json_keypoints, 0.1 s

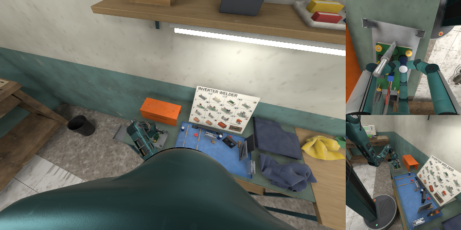R 373 218 75, 0 1 -100, -85 52 1, 18, tips 0 -17 151, 14 8 151, -15 9 151. Base. Camera 98 14 843, 53 10 -84, 19 -98 0
{"arm": {"points": [373.3, 216.9, 195.2, 389.2, 208.4, 75.1, 357.1, 228.0, 75.3], "thumb": [0.0, -17.0, 150.8], "index": [14.3, 8.3, 150.6], "middle": [-15.4, 8.9, 151.1]}, "base": [0.0, 0.0, 0.000]}

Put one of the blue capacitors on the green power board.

{"arm": {"points": [373.1, 216.9, 192.1, 391.5, 207.1, 72.0, 354.9, 229.5, 72.3], "thumb": [0.0, 11.8, 132.1], "index": [-20.6, -11.7, 120.7], "middle": [20.6, -13.1, 119.1]}}
